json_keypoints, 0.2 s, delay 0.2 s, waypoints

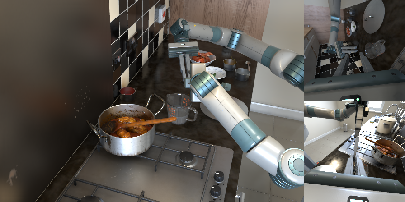R 461 -474 199, 31 81 -50, 92 -39 -6, 9. L 506 -372 254, -38 -82 -43, 14 41 -90, 43. Camera 1140 540 881, -38 -74 -55, -90 44 2
{"right": {"points": [423.6, -570.9, 258.3, 447.2, -468.0, 199.4, 474.0, -479.3, 197.6]}, "left": {"points": [551.8, -273.3, 305.5, 510.8, -358.8, 225.5, 501.7, -384.5, 282.3]}}

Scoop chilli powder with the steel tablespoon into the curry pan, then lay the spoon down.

{"right": {"points": [423.1, -572.2, 258.0, 450.9, -471.0, 198.9, 469.3, -478.7, 197.7]}, "left": {"points": [539.8, -313.8, 289.2, 498.2, -398.0, 208.1, 482.9, -421.3, 264.7]}}
